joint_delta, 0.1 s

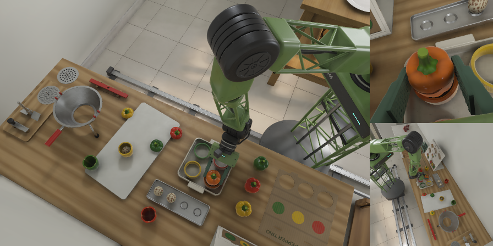R joints -5 63 133 141 67 -12, 737 194 46, 53 62 -58, 76 -65 0, 58. Torso joints 870. Base. Camera 908 403 1055, -11 -43 -90, -97 24 1

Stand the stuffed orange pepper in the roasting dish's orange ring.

R500500500500500500512 B500500500
